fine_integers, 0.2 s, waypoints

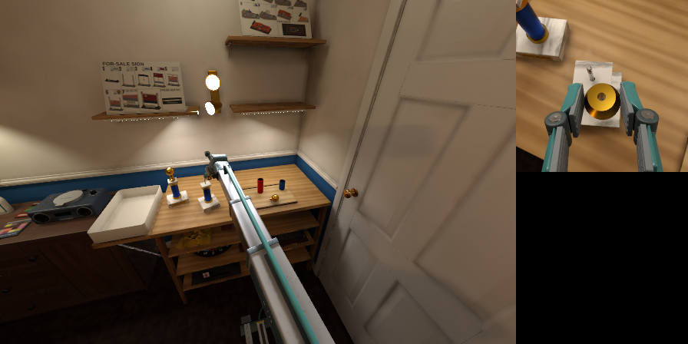R 960 221 249, 65 30 -70, 42 -91 1, 34. Camera 43 148 783, 84 -21 -50, -24 -97 0
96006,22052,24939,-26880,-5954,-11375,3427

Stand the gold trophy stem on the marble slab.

96536,23775,24839,-26696,-6118,-11360,0
